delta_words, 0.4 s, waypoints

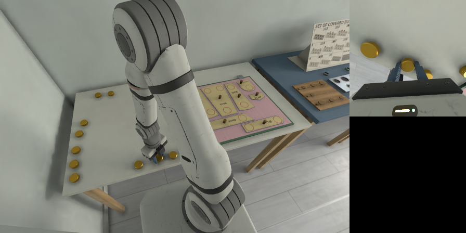R -75 702 313, 11 99 -9, 61 0 79, 37. Base. Camera 718, 0 78 62, 100 0 0

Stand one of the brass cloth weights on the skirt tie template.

R right 10 up 40 close 4 B500500500
